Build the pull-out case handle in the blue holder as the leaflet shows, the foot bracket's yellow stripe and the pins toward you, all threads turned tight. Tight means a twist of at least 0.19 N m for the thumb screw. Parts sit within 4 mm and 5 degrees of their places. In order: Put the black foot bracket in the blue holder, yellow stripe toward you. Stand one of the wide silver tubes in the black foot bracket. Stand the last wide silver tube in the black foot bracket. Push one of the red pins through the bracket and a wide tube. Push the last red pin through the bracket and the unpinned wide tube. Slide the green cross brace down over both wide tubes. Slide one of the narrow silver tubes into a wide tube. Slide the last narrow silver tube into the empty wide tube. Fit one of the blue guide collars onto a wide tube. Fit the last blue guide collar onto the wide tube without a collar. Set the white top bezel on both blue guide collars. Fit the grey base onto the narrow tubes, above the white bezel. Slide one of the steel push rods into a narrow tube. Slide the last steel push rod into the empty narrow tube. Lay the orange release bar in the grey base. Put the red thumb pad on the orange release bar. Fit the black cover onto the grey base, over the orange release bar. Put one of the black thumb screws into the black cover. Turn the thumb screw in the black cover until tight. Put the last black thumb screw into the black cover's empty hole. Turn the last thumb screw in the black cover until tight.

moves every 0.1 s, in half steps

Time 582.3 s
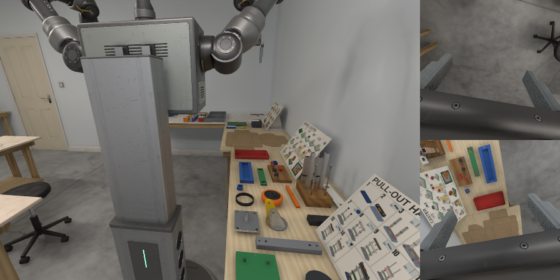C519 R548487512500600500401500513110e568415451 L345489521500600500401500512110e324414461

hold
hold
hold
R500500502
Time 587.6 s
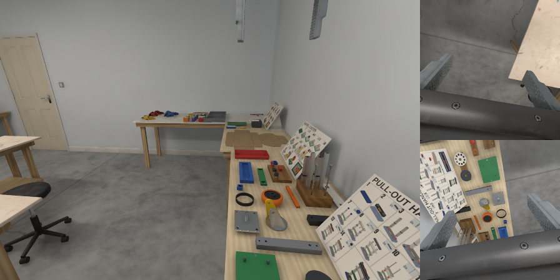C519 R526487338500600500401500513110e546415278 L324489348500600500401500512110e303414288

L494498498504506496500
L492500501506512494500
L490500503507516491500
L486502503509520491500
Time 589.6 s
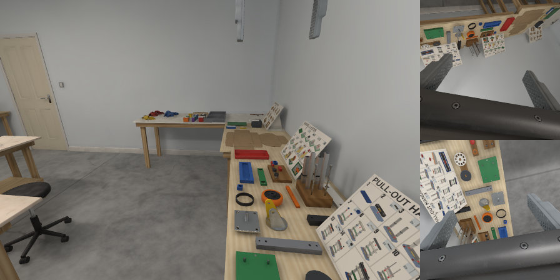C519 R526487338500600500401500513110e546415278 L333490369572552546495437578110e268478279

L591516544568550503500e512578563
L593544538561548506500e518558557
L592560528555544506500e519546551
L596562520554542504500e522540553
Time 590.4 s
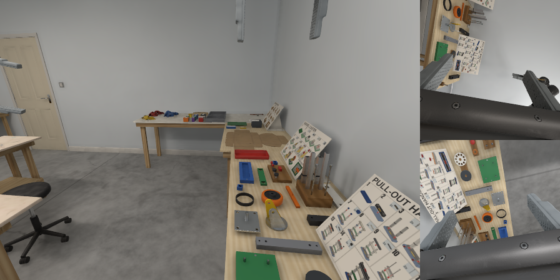C519 R526487338500600500401500513110e546415278 L374509378594524524527404492110e277500304

L597552486556530500500e534520552
L593550480556528500500e533514550
L586546474556526500500e533508548
L580544471554524498500e535506548
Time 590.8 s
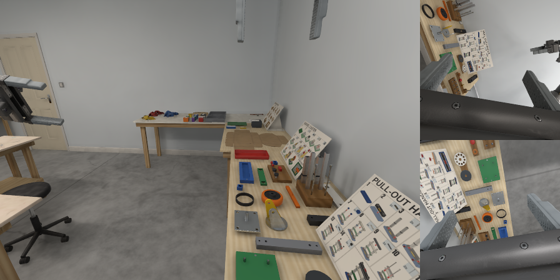C519 R526487338500600500401500513110e546415278 L395520375598517512521417448110e285503316

L574542467552524499500e535500546
L568542465550522499500e535502542
L560540466548520499500e535498540
L554540466546518499500e533492538
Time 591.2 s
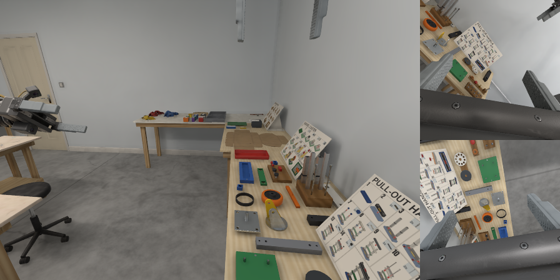C519 R526487338500600500401500513110e546415278 L410528368599514501509443419110e292503325

L544534467544516499500e530490534
L538532467540516499500e528490530
L532530470538514499500e528490528
L526528474534514498500e526488526
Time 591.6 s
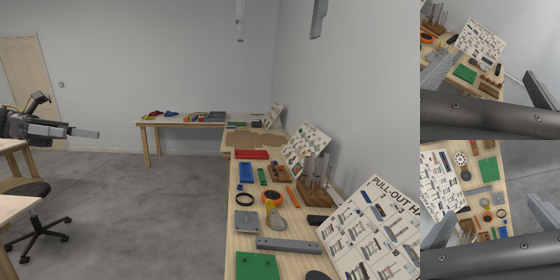C519 R526487338500600500401500513110e546415278 L418535361599514494498470405110e299501332

L518526477530512498500e524488522
L515522479528510500500e519486519
L513520481524508500500e517486517
L509516485520506499500e515492513
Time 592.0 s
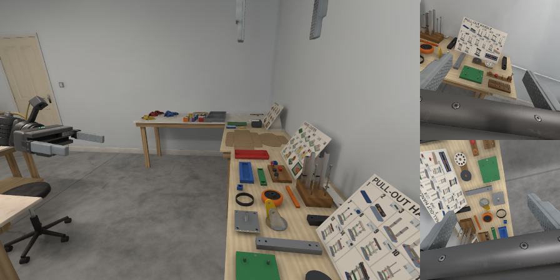C519 R526487338500600500401500513110e546415278 L422540357598515489490491401110e303498336

L505512490516504499500e511494509
L504510494510504499500e509496507
L504504496506502500500e506496506
L502502498
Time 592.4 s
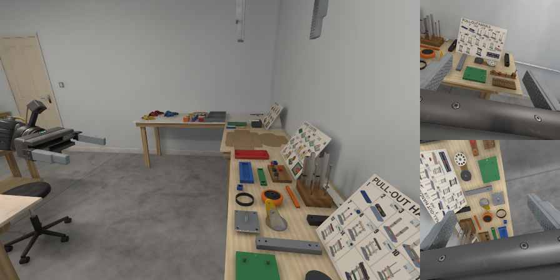C519 R526487338500600500401500513110e546415278 L423543355598515488488499401110e305497338

L500500498502500500500
L500500500
hold
hold
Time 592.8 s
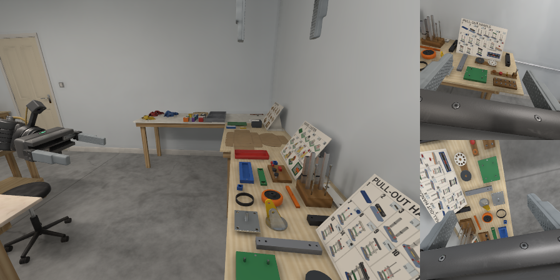C519 R526487338500600500401500513110e546415278 L423543355598515488488500401110e305497338

R514520493500500500460e507500489
R529542484500498500460e521510481
R546564475502492502460
R558576470504482502460
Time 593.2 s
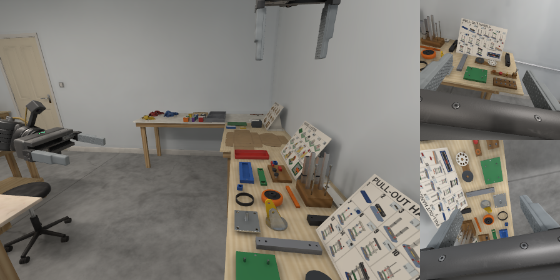C519 R533497335499600501400499508082e551418275 L423543355598515488488500401110e305498338

R564584468504474504463
R562586468504470504500
R560586468504468504500
R556584468504468502500
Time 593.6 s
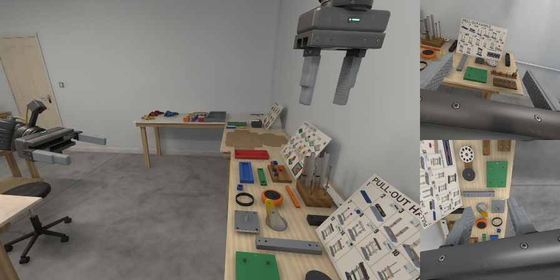C519 R546516328496600503401496486052e565431268 L423543355598516488488500401110e305497338

R556586466506470502500
R558586466506470504500
R558586464506468504500
R558586462504468502500
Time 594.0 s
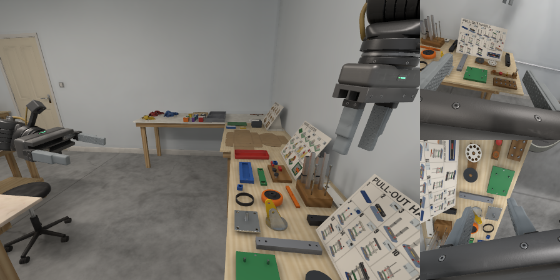C519 R558534321492599506407495463052e576446260 L423543355598516488488500401110e305497338

R554588462504468502500
R551588460504468504500e533588456
R549588459506468504500
R549588457506468502500e519584457
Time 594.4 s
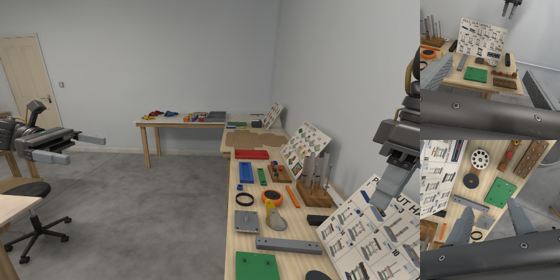C519 R569553312488599508418494442052e583464250 L423543355598515488488500401110e305497338

R547588455506468502500e510554463
R545586455504470502500e504530474
R543588451504470502500e503524478
R541588451506468502500
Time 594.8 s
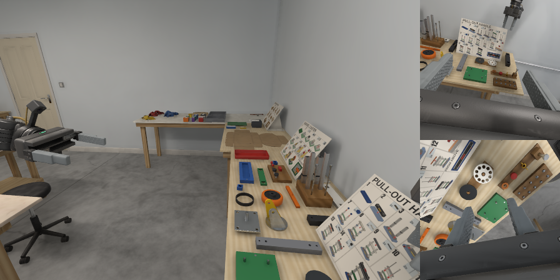C519 R579572302483598508434495425052e584473244 L423543355598516488488500401110e305497338

R539588449506468502500
R538586445506468502500
R536588443504468504500
R534588444504468504500
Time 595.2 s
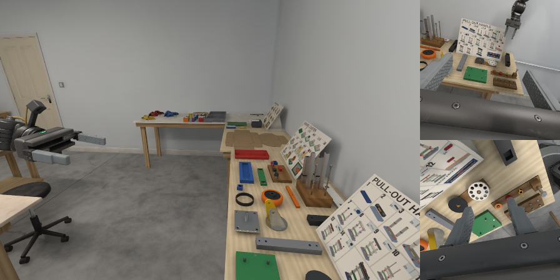C519 R587591291479597507454496411052e585480242 L423543355598516488488500401110e305497338

R532588444506470504500
R534588444506470502500
R534588444504470502500
R532590444504470502500
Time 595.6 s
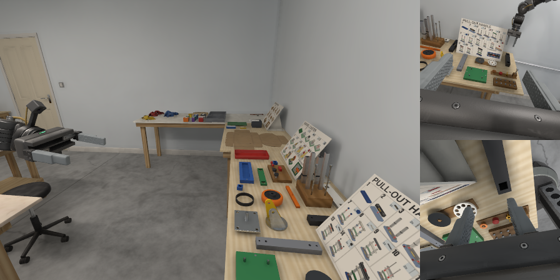C519 R594610279475597506475499403052e584497239 L423543355598516488488500401110e305497338

R529592450504482500500
R525594458
R516586473
R507572491
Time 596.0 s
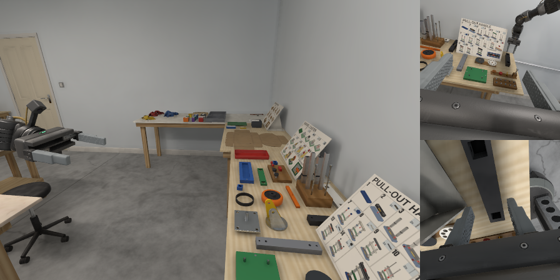C519 R599629271474596506480500402052e579516240 L423543355598516488488500401110e305497338

R502550500
R500534502
hold
R500504500
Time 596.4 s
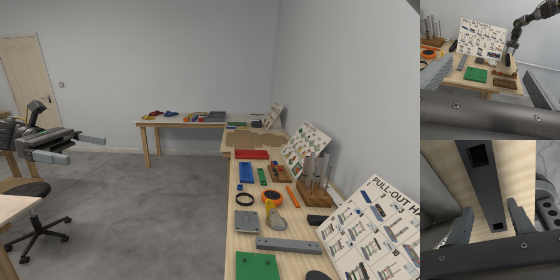C519 R599635271475597506480500402052e576524245 L423543355598516488488500401110e305497338

hold
R500500500
R500504502
R500518500
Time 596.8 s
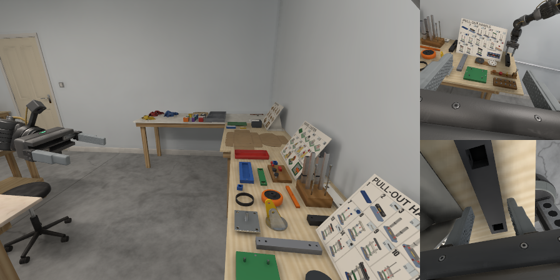C519 R599636271475597506480500402052e576525245 L423543355598516488488500401110e305497338

R500532498
R500536500
R498534502
R500526500498500500500
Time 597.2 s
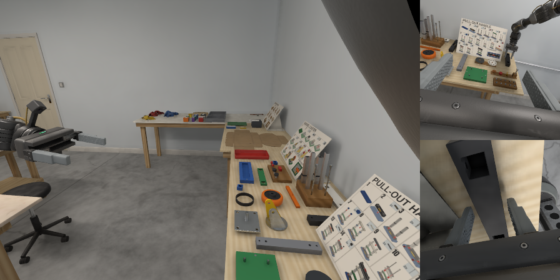C519 R598643271475597505480500402052e572532252 L423543355598516488488500401110e305497338

R500518500
hold
hold
hold
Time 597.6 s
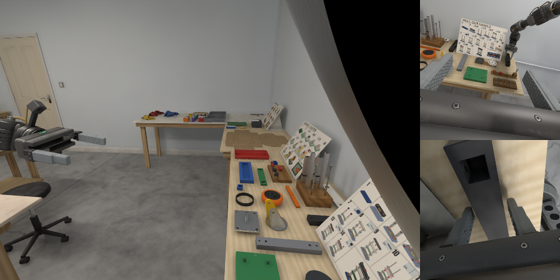C519 R599644271475597505480499402052e570535256 L423543355598516488488500401110e305497338

R500500500500498500460
R500500500500498500460
R500500502500500500460
R500500500500500500460
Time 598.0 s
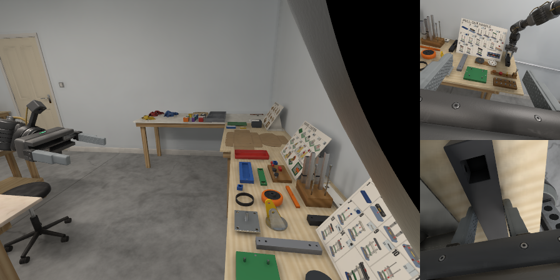C519 R599644271474597505480499402040e570535257 L423543355598516488488500401110e305497338

R500500500500500500490
R500500498500500500490
R500500498500500500490
hold
R500500500
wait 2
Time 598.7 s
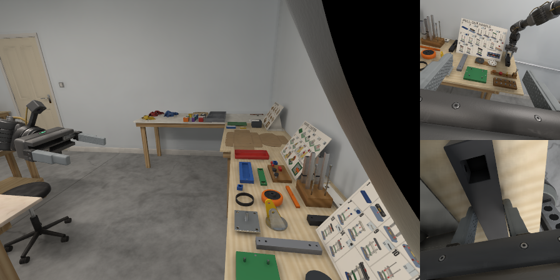C519 R599644271474597505481500402040e570535257 L423543355598516488488500401110e305497338

hold
hold
R498478498500502500500
R498450498
R502418500500504500500
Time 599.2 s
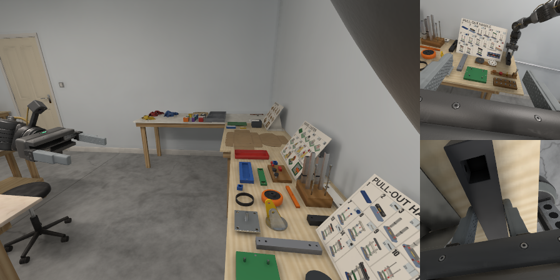C519 R599638271475597505479499402040e573530249 L423543355598516488488500401110e305497338

R496400500502510500500
R478404503502520500500
R457416511502526500500e535376452
R429440515500530502500e529380488
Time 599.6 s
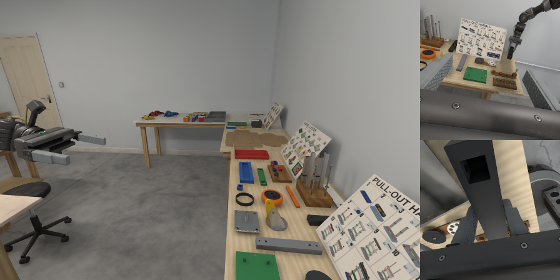C519 R593620272478597509465501406040e581508234 L423542355598515488488500401110e305497338

R405462516500532504500
R391478515500534504500
R389484515502536504500
R393486513502536502500
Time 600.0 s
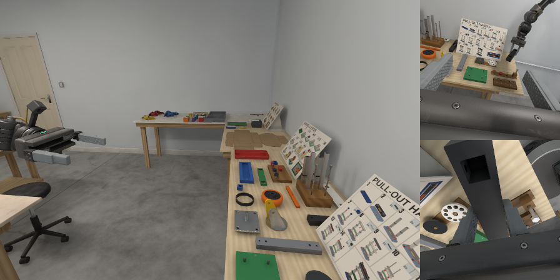C519 R571616276479597515443500418040e584492238 L423543355598515488488500401110e305497338

R393488515500536502500
R393488517500534502500
R395486521500534502500
R400486527500534502500
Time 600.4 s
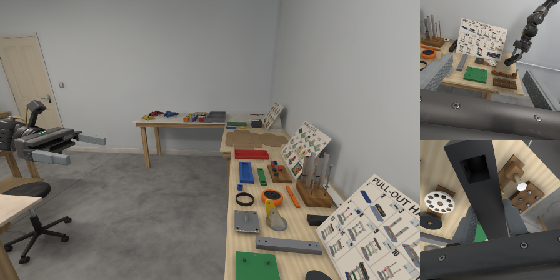C519 R549613279483597519424500436040e584494236 L423543355598516488488500401110e305497338

R402488537500534502500
R407486550500534500500
R416484562500534500500
R433482579500534500500
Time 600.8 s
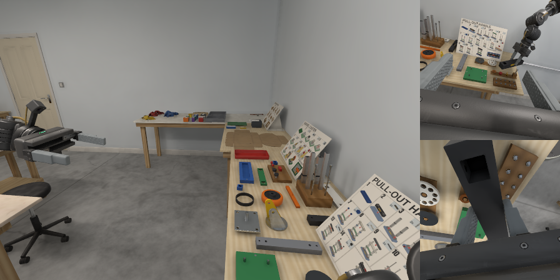C519 R530610290489597523410500457040e579514231 L423543355598516488488500401110e305497338

R450484592500534500500
R473484604500534500500
R493484607500536500500e472558598
R507484608500536500500e483526607
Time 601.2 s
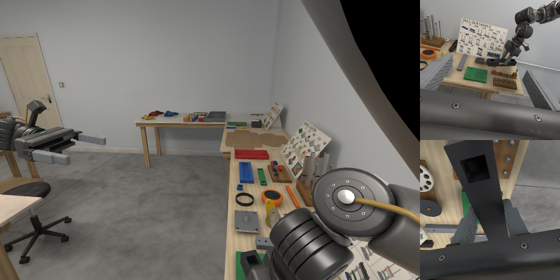C519 R526607312495597525402500481040e572533247 L423543355598516488488500401110e305497338

R513484605500534500500e489500611
R515490603500534500500e489488605
R515498603500534500500e484484597
R512518583502528500500e485490573
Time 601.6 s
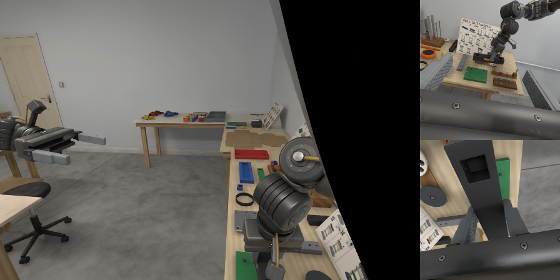C519 R528606334501597525400500506040e569532269 L423543355598516488488500401110e305497338

R510536553502518500500e485506539
R506542524502508500500e485518511
R502532506e490514497
R500520498
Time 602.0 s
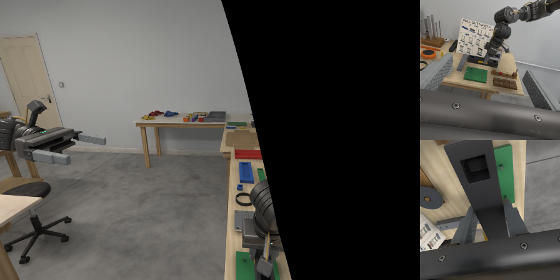C519 R529614339503597526401500512040e566534275 L423543355598516488488500401110e305497338

R500506498500500500500
hold
hold
hold
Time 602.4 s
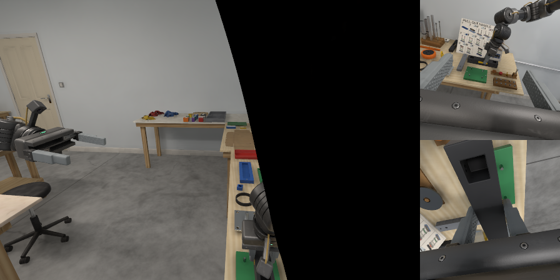C519 R529614339503597525401500512040e566534274 L423543355598515488488500401110e305497338

B502500500
B507500500
R500500500 B513500500
B520500500
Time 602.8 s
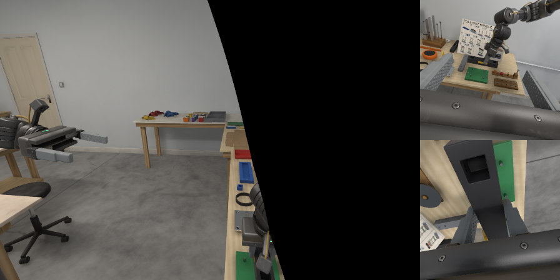C519 R530614342503597526401500512040e566534277 L423542358598516488488501401110e305497341

B527500500
B533500500
B538500499
B544500499
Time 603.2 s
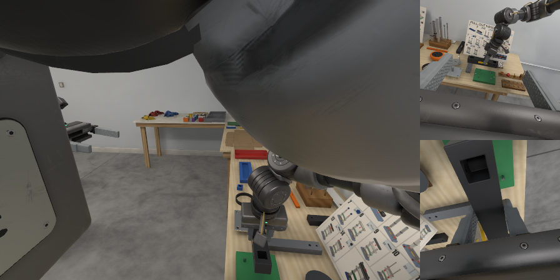C519 R532614357503597526401500512040e568534291 L425543373598516488488500401110e307497354

B549500500
B553500500
B559500500
B563500499
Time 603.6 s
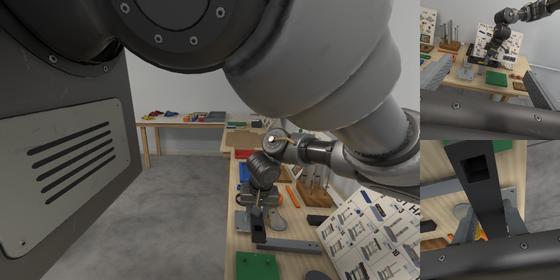C519 R535614381503597526401500512040e571534313 L428542397598516488488500401110e310497377

B566500500
B568500500
B570500500
B571500499
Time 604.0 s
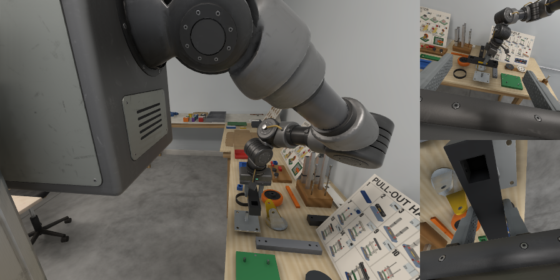C519 R539615410503597525401500512040e574534342 L432543427598516488488500401110e314497406

B574500499
B575500499
B574500500
B574500500
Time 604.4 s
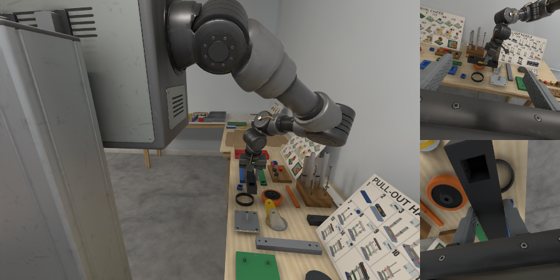C519 R543615442503597525401500512040e578534373 L436543458598516488488500401110e318497437

B572500500
B569500499
B569500499
B565500499
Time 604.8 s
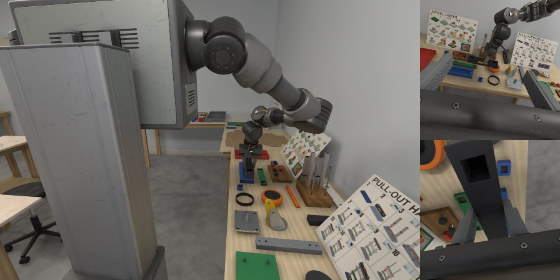C519 R547615472503597525401500512040e582534403 L440543488598516488487500401110e322497468

B561500500
B558500500
B553500500
B547500500
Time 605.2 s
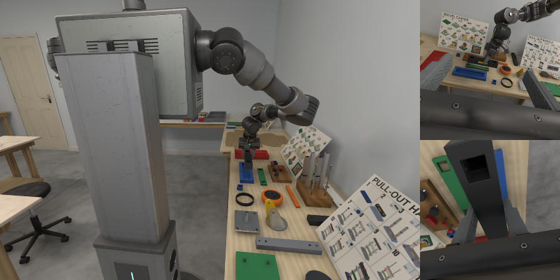C519 R550615496503597525401500512040e586534428 L444543513598516487487500401110e325497493

B543500500
B537500500
B532500500
B525500499
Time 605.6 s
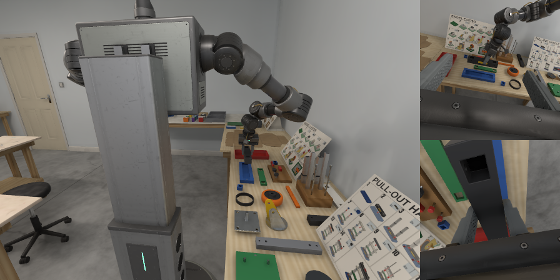C519 R552615511503597525401500512040e588534444 L446543528598516487487500401110e327497509

B519500499
B513500500
B506500500
hold
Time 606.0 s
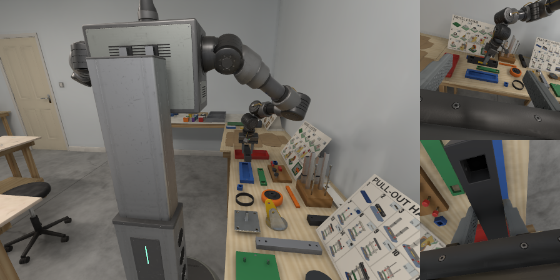C519 R553615515503597525401500512040e589534450 L447543532598516487487500401110e328497515

hold
hold
hold
hold
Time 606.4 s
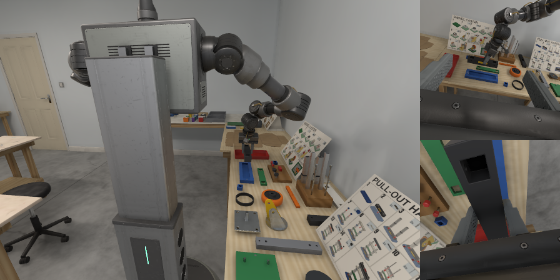C519 R553615515503597525401500512040e589534450 L446543532598516487487500401110e328497515

R498518496
R497540490
R495564484
R495574482
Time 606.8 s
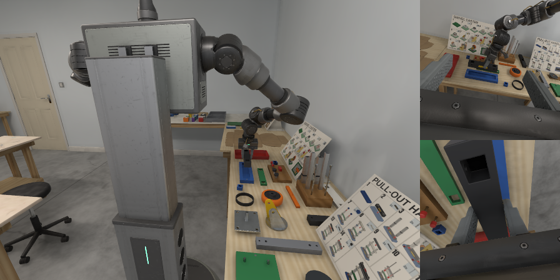C519 R552625513503597525401500512040e587538448 L446543532598516487487500401110e328497515

R495572486502500500500
R497560492
R498542496
R498530498
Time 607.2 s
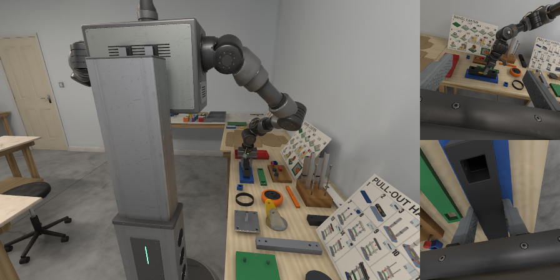C519 R552636511503597526401500512040e583543445 L446543532598516487487500401110e328497515

R500514500
hold
hold
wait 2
R498500498
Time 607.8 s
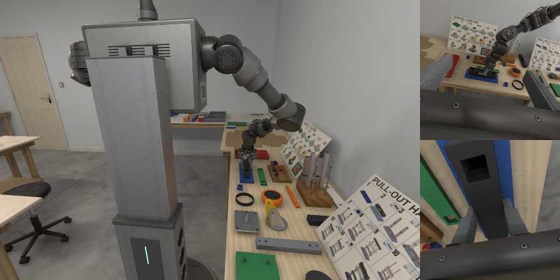C519 R552638511503597526401500513040e583544445 L446543532598516487487500401110e328497515

R496502498
R496506498
R500510498
R500510498
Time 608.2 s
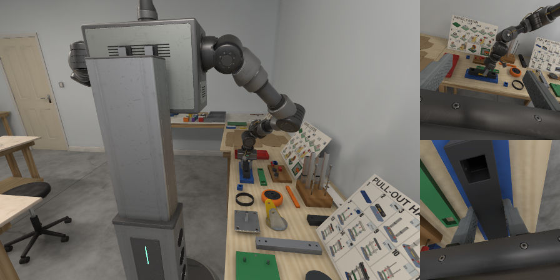C519 R551639511503597526401500512040e582545445 L446543532598515487487500401110e328497515

R500498500
hold
hold
hold
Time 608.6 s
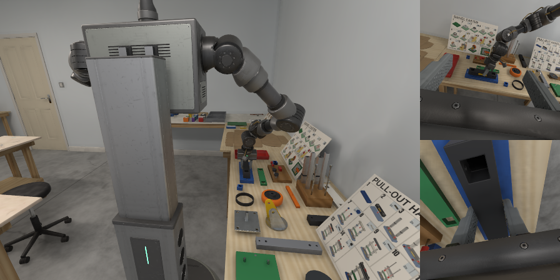C519 R551639511503597526401500512040e582545445 L447543532598516487487500401110e328497515

hold
hold
R500496498
R500494500
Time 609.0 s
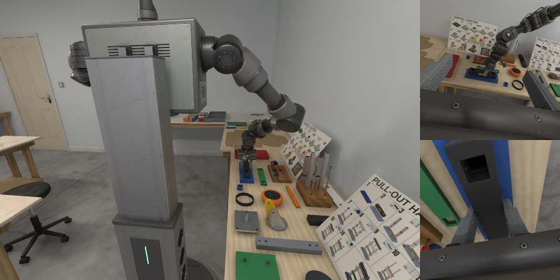C519 R551638511503597526401500513040e582545445 L446543532598515487487500401110e328497515

R502494500
hold
hold
hold
R498500500
